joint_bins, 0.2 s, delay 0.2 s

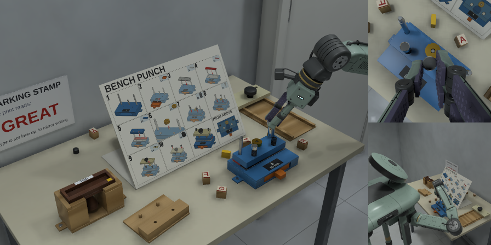R joints 75 90 -58 137 96 -89 -141, 615 -3 957, 44 19 -88, 40 -92 1, 15. Torso joints 591. Base. Camera 171 993 1657, 50 -66 -55, -80 -60 -1

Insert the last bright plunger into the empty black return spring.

130 126 128 130 127 128 127 16 128 128 128 128
